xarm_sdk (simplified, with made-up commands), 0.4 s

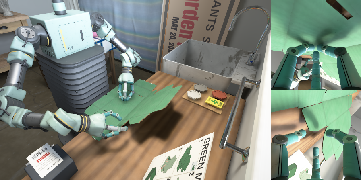R 608 -189 833, 38 75 -54, 21 50 84, 56, tips 0 -36 147, 31 18 147, -31 18 147. L 468 8 790, 36 -55 -75, 48 80 -36, 10, tips 0 12 145, 11 -6 146, -12 -7 147. Base. Camera 931 -494 1362, -49 63 -60, 79 61 0
right.set_servo_cartesian([608.1, -188.8, 833.1, 122.7, 1.9, 154.5])
right.set_gripper_position(332)
right.move_thumb(0.0, -35.8, 147.0)
right.move_index(30.9, 17.7, 146.8)
right.move_middle(-31.1, 18.2, 146.7)
left.set_servo_cartesian([468.2, 7.5, 789.7, -154.5, 33.7, 163.8])
left.set_gripper_position(58)
left.move_thumb(0.0, 11.7, 145.1)
left.move_index(11.0, -6.3, 146.2)
left.move_middle(-12.2, -6.8, 146.6)
base.move(0.0, 0.0, 0.0)

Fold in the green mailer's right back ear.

right.set_servo_cartesian([586.1, -165.2, 835.9, 120.6, 1.5, 154.5])
right.set_gripper_position(333)
right.move_index(31.1, 18.0, 146.9)
right.move_middle(-31.3, 17.9, 147.1)
left.set_servo_cartesian([466.0, 6.5, 772.2, -154.6, 32.1, 163.7])
left.set_gripper_position(251)
left.move_thumb(0.0, 37.3, 153.0)
left.move_index(32.0, -14.3, 152.2)
left.move_middle(-11.9, -6.5, 146.9)
base.move(0.0, 0.1, 0.0)
